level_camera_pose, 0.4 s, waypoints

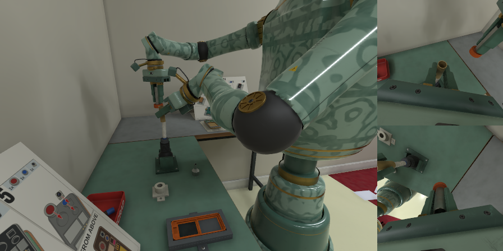R -130 143 739, 1 100 0, -80 0 60, 22. L -99 166 606, -75 56 36, 43 0 90, 17. Base. Camera 374, -1 33 94, 100 2 0
R467536435501600500420500560022 L475542402425556536543500590017 B500500500

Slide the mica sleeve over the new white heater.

R467536435500600500420500560015 L475541401426557535543501590013
